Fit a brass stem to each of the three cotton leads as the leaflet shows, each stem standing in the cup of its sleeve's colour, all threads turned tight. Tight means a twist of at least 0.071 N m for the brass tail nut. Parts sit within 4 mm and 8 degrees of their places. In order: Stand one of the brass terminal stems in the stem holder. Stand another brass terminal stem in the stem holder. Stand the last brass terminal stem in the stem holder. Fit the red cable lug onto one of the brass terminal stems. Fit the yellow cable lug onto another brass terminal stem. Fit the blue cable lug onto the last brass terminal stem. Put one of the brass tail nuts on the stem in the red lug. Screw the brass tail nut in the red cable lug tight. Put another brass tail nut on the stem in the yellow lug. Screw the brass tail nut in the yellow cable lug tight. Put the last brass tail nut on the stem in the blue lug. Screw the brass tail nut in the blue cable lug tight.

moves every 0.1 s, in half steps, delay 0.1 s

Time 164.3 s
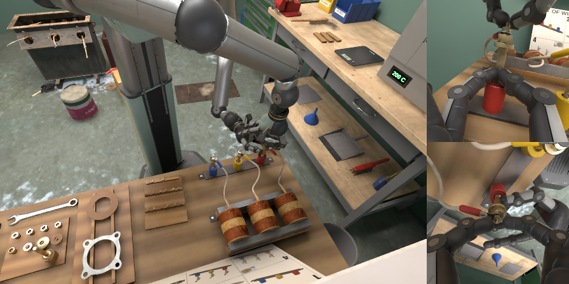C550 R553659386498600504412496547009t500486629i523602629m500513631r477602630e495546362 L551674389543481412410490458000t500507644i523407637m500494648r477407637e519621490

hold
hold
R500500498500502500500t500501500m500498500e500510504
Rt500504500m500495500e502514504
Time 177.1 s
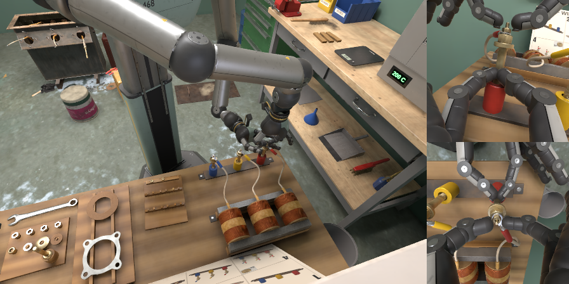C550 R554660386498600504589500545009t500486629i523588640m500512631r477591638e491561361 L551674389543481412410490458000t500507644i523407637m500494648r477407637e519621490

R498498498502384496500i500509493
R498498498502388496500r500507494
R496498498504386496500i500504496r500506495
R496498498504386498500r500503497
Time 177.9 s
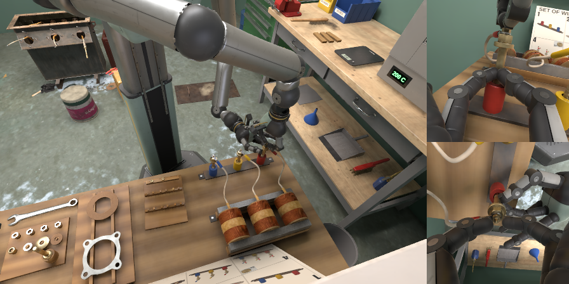C550 R553660386497600504439495579010t500485629i523598633m500513631r477602630e494549362 L551674389543481412410490458000t500507644i523407637m500494648r477407637e519621490

R496500498502422498500i500504496
R498498498500468498500i500504496
R498498498i500504496
hold
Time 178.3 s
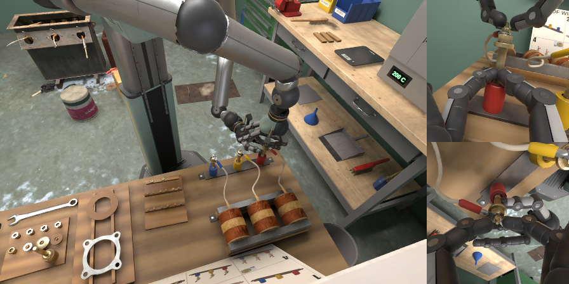C550 R553660386498600504406496535010t500485629i523599633m500513631r477602630e495546363 L551674389543481412410490458000t500507644i523407637m500494648r477407637e519621490

Rt500501500m500499500
R496502500t500504500m500496500
R496502500502500500500t500505500m500495500e500516498
R496502498m500495500
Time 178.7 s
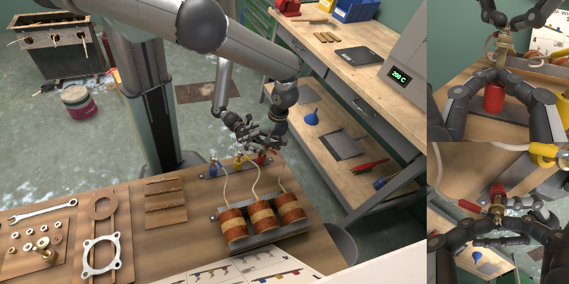C550 R553660386498600504406497535006t500487629i523598633m500511631r477602630e495546362 L551674389543481412410490458000t500507644i523407637m500494648r477407637e519621490

Rt500500499m500498499
R496502498500520502500t500506496i500502498m500489493r500497502
R496502498498550502500t500512491i500499500m500481486r500494505
R498502500498580502500t500515489i500496503m500477483r500494505
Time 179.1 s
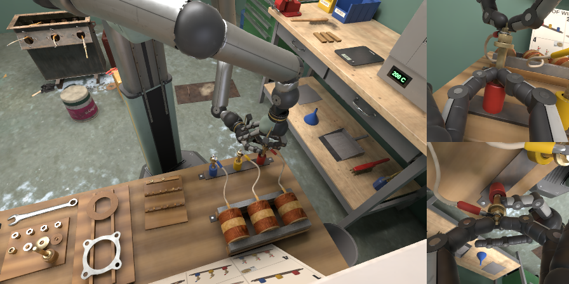C550 R553660386498600505411496545005t500487629i523597634m500510631r477601631e494549362 L551674389543481412410490458000t500507644i523407637m500494648r477407637e519621490

R498500500498604502500i500495503r500494505
R496500500498612504500t500516489i500497502r500494505
R498502500498612504500i500498501r500493505
R498502500498612504500r500493504
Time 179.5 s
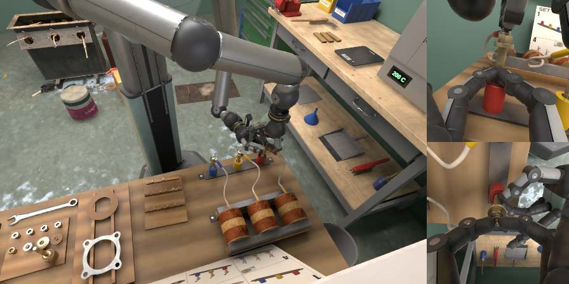C550 R553660386498600505467495594004t500488629i523588640m500509630r477594636e492555360 L551674388543481412410490458000t500507644i523407637m500494648r477407637e519621490

R498502500498614504500r500493504
R498502500498616504500i500503498r500493504e494524504
R498502500498616504500r500493504
R498502500498618504500r500493504
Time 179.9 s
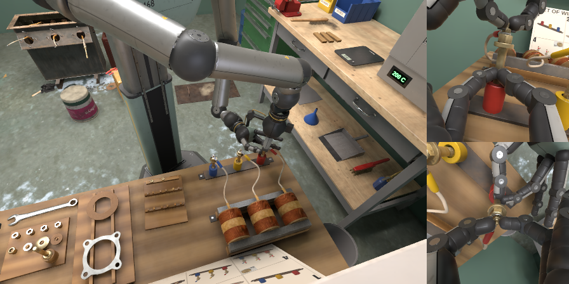C550 R553660386498600505551497586004t500488629i523585643m500509630r477585641e491561361 L551674388543481412410490458000t500507644i523407637m500494648r477407637e519621490

R496502500498616502500
R496502500496616502500
R496502500498616504500
R496502500498586504500
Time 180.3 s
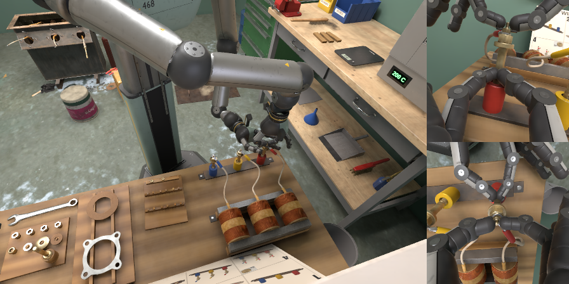C550 R553660385498600504599501515004t500488629i523586642m500509631r477580644e489566361 L551674388543481412410490458000t500507644i523407637m500494648r477407637e519622490

R496502500500538502500
hold
hold
Rt500511493i500502499m500483489r500499500e502492500 L501496484
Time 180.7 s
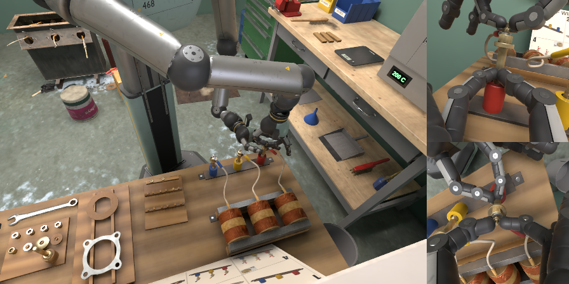C550 R553660385497600505599503487004t500488629i523586642m500509631r477580645e489569362 L551674389543481412410490458000t500507644i523407637m500494648r477407637e519622490

R496500500t500503498i500501500m500494497r500499500 Li500499499r500499499
R496498500t500499500m500500501r500501500 L503496482i500498499r500498499
R498498500500496500500m500501500r500501500e502486500 Li500498498
R498498500500472498500t500498500m500501500e510472497 L502496480r500498499
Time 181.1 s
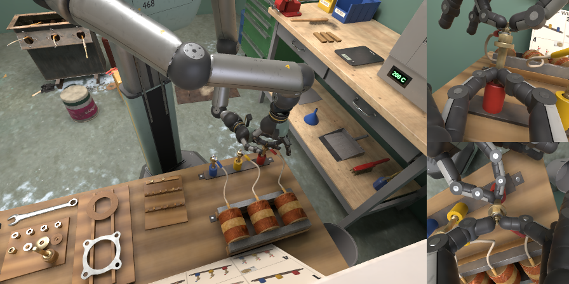C550 R553660385497600505599503487004t500488629i523585642m500510631r477580645e489567362 L551674388543481412410490458000t500507644i523405636m500494648r477406636e519622490

R498498500502440498500m500502499 L504496480i500497498
R498498498502412496500t500498500i500502499m500503500r500501499
R498498498504394496500m500502500 L504496478
R498498498504386496500i500510493r500512493e512468501
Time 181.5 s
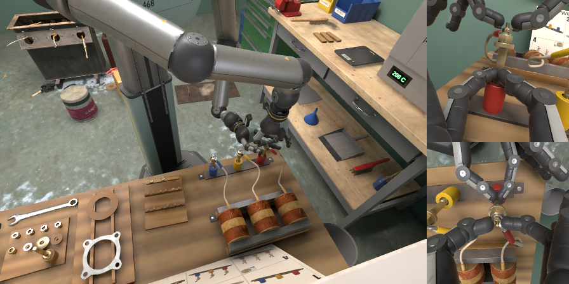C550 R553660386498600504593500538008t500486629i523585642m500512631r477580644e490562361 L551674388543481412410490458000t500507644i523405636m500494648r477404635e519622490

R498498498502384496500r500514492
R498498496502386496500i500513490r500515490
R498500498504388496500i500510492r500511492
R498500496504388498500i500508493r500509493
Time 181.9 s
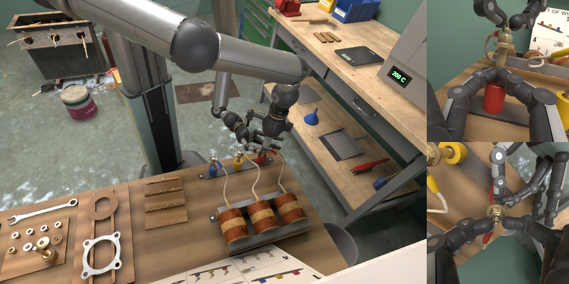C550 R553660386498600504531496595009t500485629i523596635m500512631r477594636e492556360 L551674388543481412410490458000t500507644i523403635m500494648r477404635e519622490

R498498496502386496500t500501500
R498498496502382496500
R498500498504384496500r500501499
R498500496504386496500r500501499e506480505
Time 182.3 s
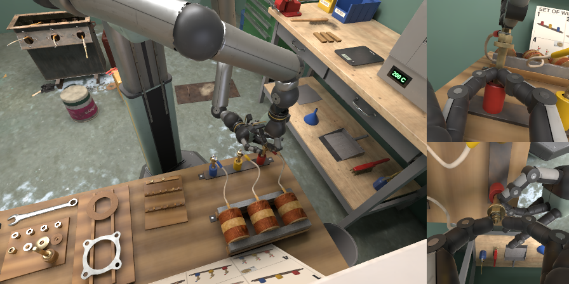C550 R553660386498600504447495585009t500486629i523602630m500512631r477602630e494550361 L551674388543481412410490458000t500507644i523403635m500494648r477404635e519622490

R498502496502390496500e502496504
R498502496502426498500r500502498
R498502498502470500500
Rt500499501
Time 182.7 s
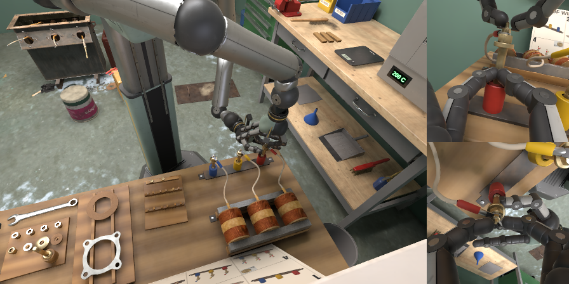C550 R553660386498600505406496535008t500486628i523602629m500512631r477601631e494547362 L551674388543481412410490458000t500507643i523403635m500494648r477404635e519622490

hold
Rt500500501m500499500r500502498
R500502496t500504501m500495500e496510500
R500504496498500498500e498514500
Rt500504501m500495500r500502498
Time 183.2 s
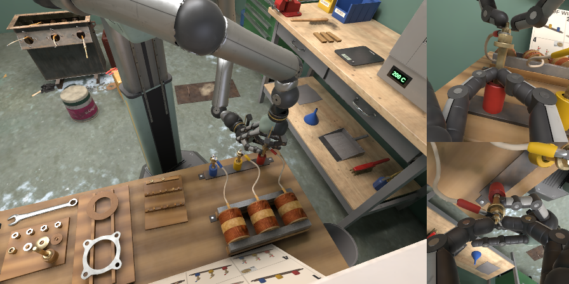C550 R553660386498600505406496535007t500487628i523602629m500511631r477601631e494548362 L551674388543481412410490458000t500507644i523403635m500494648r477404635e519622490

Rt500499500m500497498
Rt500505496i500497503m500487491r500500499
R498504496502502500500t500511493i500494505m500479485r500497502
R498504496500524502500t500513491m500477482r500495504
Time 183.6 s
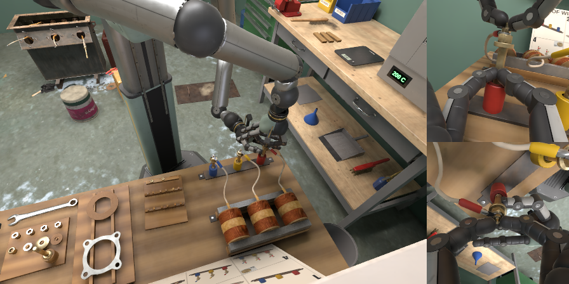C550 R553660386498600504406497535003t500489628i523602630m500510631r477600632e494548362 L551674388543481412410490458000t500507643i523403635m500494648r477404635e519621489

R498502496500554502500i500494505r500495504
R498502498498582502500t500513491i500494505m500476482r500496503
R498504498498604502500i500493505r500497502
R498504496498612502500i500493505
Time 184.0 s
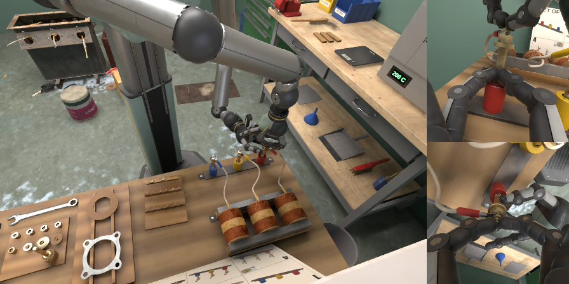C550 R553660386498600504425496566002t500489628i523596635m500509631r477592638e493552361 L551674388543481412410490458000t500507644i523403635m500494648r477404635e519621489

R498504496498614504500
R498504498498616504500i500494503
R496504498498616504500
R496504498498618502500
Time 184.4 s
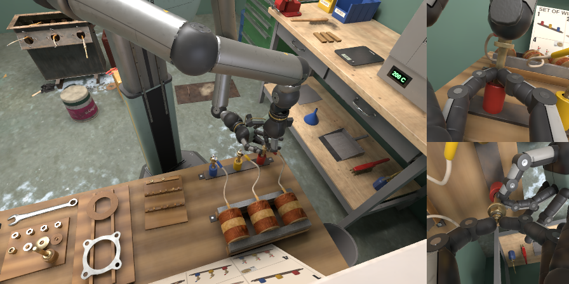C550 R554660386498600504500496600002t500489628i523588640m500509631r477587641e491559361 L551674388543481412410490458000t500507643i523403635m500494648r477404635e519621489

R496504498498618502500i500495503r500502499
R496504500498616502500i500494503e496520504
R496504500498618504500
R496504500500594502500
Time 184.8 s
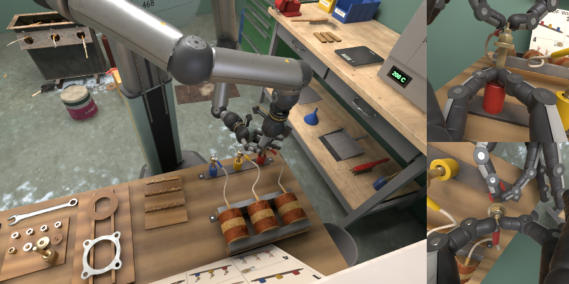C550 R554660385498600504578499563002t500489628i523582643m500509631r477588641e490564361 L551674388543481412410490458000t500507643i523403635m500494648r477404635e519622490

R496504502500564502500
R498500498500492500500 L498500498500500500500
hold
hold
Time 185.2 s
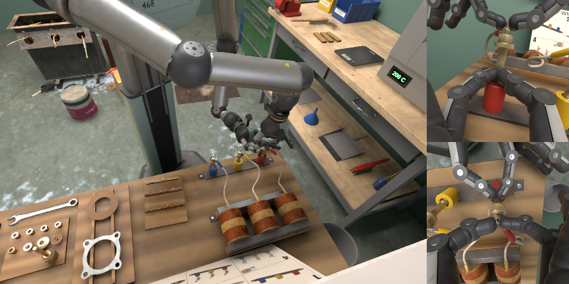C550 R554660385498600504596501529002t500489628i523579645m500509631r477589640e489566361 L551674389543481412410490458000t500507644i523403635m500494648r477404635e519622490

hold
hold
R496502498500518500500e504494502
R496502500500538502500
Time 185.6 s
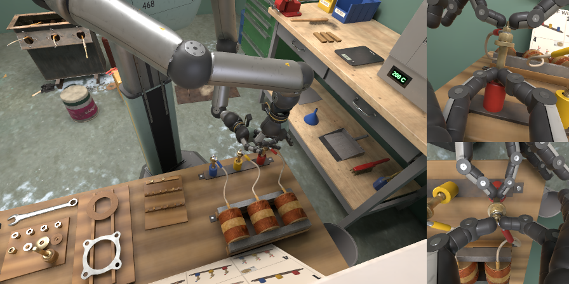C550 R554660385498600504594500533002t500489628i523579645m500509631r477589640e489566361 L551674389543481412410490458000t500508644i523403634m500495648r477404635e518622490

R496504500500550502500e502500504
R496504500498552502500e502496504
R496504498498532500500 Lm500512494
R496504500500512500500
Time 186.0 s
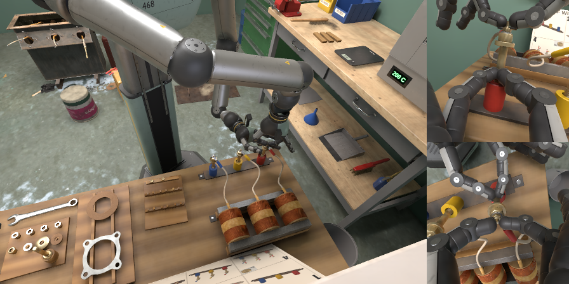C550 R554660385498600504600502500002t500489628i523579645m500509631r477589640e490565361 L551674389543481412410490458000t500507644i523403634m500494648r477404635e518622490

hold
hold
R496502500t500510494i500499500m500481487 L499496492
R496500500t500503498m500493496
Rt500499500i500501500m500500501 L499498492
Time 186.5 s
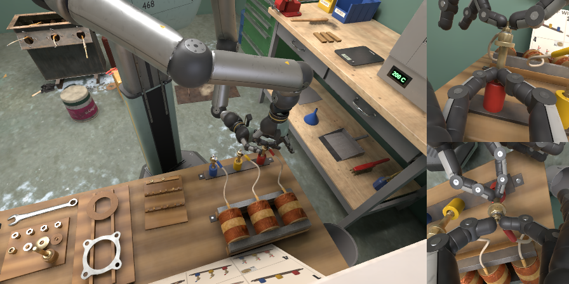C550 R553660385498600504600502498002t500489628i523578645m500509631r477589640e489565361 L551674389543481412410490458000t500507644i523403634m500494648r477404635e518622490

R498498500500496500500i500501500m500501500 L501498490
R498498500500472500500t500499500
R498498500502444498500t500498500m500502500 L501496490
R498498500502418498500t500497500m500502500 L503496488
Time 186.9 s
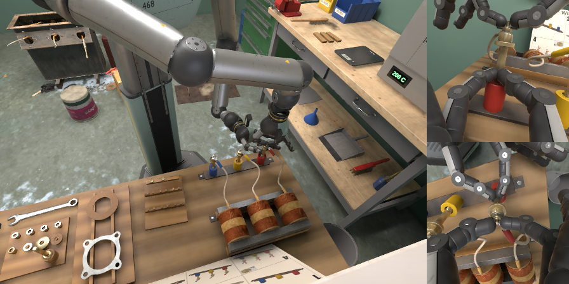C550 R553660385498600504599502513004t500488628i523579645m500510631r477589640e490564361 L551674389543481412410490458000t500507644i523403634m500494648r477404635e518622490

R498498500502404498500
R498500500502398496500i500505497m500502499r500503498e508472499
R498500498502404496500t500500501i500514492r500507495
R496500498502440498500t500500501i500518489m500501500r500510492
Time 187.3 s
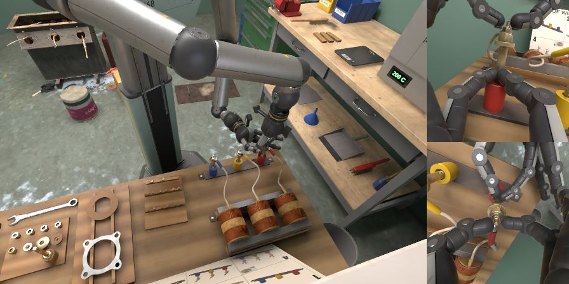C550 R553660386498600504566498575008t500486628i523581644m500512631r477590639e491560361 L551674389543481412410490458000t500507644i523403634m500494648r477404635e519622490

Ri500515490
R498498498500498500500i500511492r500507494
Ri500507494r500508494
Rt500502501i500505496m500498500
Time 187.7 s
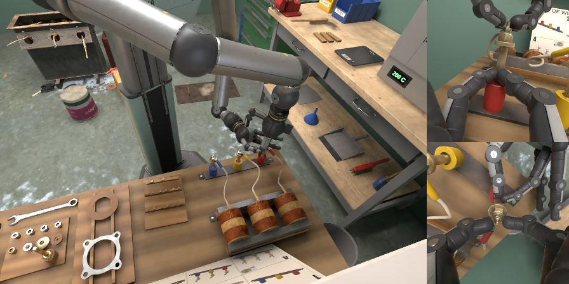C550 R553660386498600504552498585009t500486629i523599632m500513631r477596635e491558360 L551674389543481412410490458000t500507644i523403634m500494648r477404635e518622490

R498500500t500505501i500502498m500495500
R498502500t500505500m500495500
Rt500505500m500495500
Rt500502498m500495497
Rt500503497i500500499m500494496r500497502
